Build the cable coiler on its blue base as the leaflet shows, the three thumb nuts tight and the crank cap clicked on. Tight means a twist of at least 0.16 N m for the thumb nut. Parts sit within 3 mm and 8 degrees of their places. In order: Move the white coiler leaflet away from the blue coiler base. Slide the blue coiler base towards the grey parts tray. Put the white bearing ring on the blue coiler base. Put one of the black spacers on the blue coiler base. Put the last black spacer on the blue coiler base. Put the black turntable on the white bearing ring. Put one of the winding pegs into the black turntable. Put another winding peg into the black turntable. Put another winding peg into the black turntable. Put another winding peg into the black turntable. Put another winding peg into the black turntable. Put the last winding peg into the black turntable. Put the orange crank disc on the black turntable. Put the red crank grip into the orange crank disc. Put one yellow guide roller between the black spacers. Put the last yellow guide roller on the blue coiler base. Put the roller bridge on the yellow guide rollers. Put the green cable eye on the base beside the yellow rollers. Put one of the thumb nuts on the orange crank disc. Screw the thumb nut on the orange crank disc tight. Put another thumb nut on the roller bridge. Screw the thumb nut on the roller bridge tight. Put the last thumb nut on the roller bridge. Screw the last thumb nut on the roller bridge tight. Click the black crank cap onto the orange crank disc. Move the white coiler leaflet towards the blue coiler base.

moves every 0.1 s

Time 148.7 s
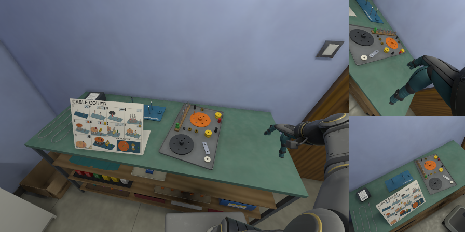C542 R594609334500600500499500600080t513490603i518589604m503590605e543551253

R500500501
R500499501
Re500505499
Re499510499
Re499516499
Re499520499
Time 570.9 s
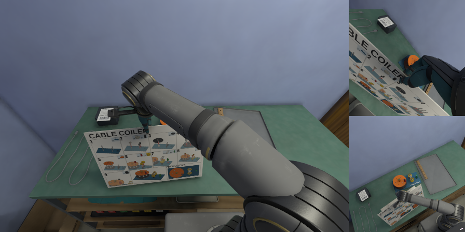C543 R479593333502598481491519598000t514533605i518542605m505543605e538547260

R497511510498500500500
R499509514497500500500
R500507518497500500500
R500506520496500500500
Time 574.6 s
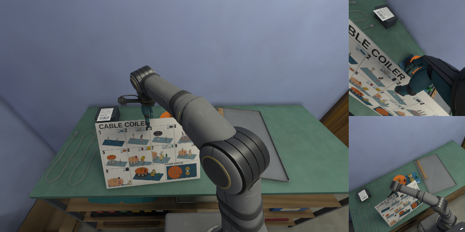C543 R477603352504595468491532594045t513510604i518568605m504568605e528552280

R501499500
R501498501
R501495502
R500490505
R500484508
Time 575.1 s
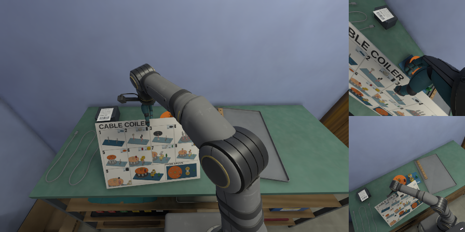C543 R477601353503595468491532594045t513510604i518568605m504568605e527553281

R500477509
R500470508
R501466505
R501467502
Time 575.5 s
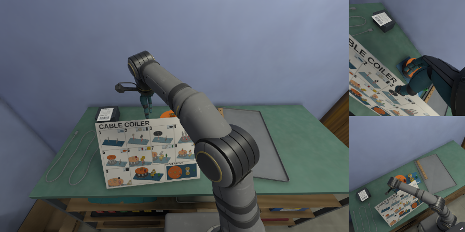C543 R476593355503595468491532594045t513511604i518568605m504568605e526554283

R501472501
R501479500
R501486500
hold
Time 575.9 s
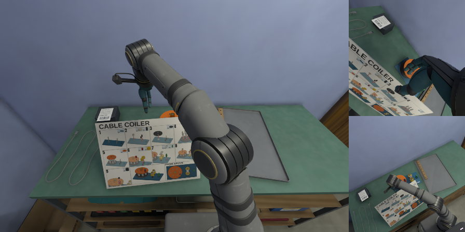C543 R476586355504595468491532594045t513511604i518568605m504568605e524556285

hold
hold
hold
hold
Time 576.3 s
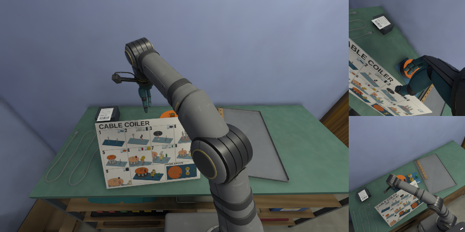C543 R476585355504595468491532594045t513511604i518568605m504568605e524556285

hold
hold
hold
hold
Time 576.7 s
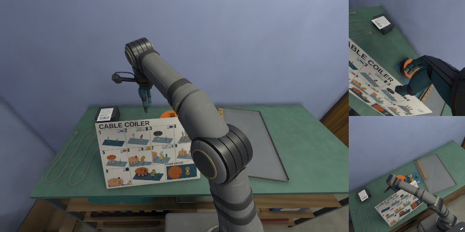C543 R476585355504595468491532594045t513511604i518568605m504568605e524556286

done
